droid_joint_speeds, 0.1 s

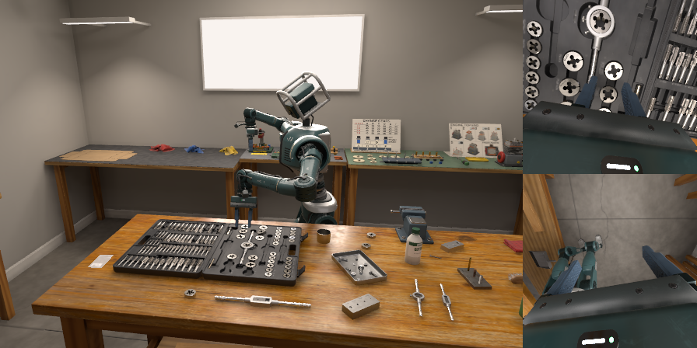R joints 136 88 -111 126 107 -109 41, 301 -368 241, 0 1 -100, 0 -100 -1, 110. L joints 46 75 -54 123 61 -101 -60, 370 396 73, 7 33 -94, 97 -22 0, 45. Torso joints 453. Base. Camera 397 1893 756, -7 -95 -29, -100 7 -1

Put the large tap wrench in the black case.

[0.00, 0.00, 0.00, 0.00, 0.00, 0.00, 0.00, 0.00, -0.16, 0.63, 0.05, -0.18, 0.06, 0.54, -0.50, 0.25, 0.000, 0.000, 0.000, 0.00]
